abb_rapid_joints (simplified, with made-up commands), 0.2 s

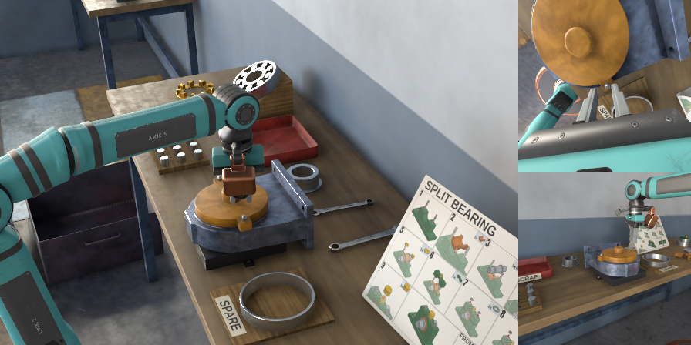R joints 1 -16 108 0 87 120, 496 -6 172, 0 0 -100, 85 -52 0, 26. Camera -222 -1222 1054, 46 73 -50, 83 -56 -5
MoveAbsJ [0.9,-15.6,108.0,0.2,87.4,120.4], v10, fine, tool0;
g_MoveTo 25.6;

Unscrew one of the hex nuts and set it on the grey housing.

MoveAbsJ [2.3,-16.0,111.8,0.2,84.0,132.3], v150, fine, tool0;
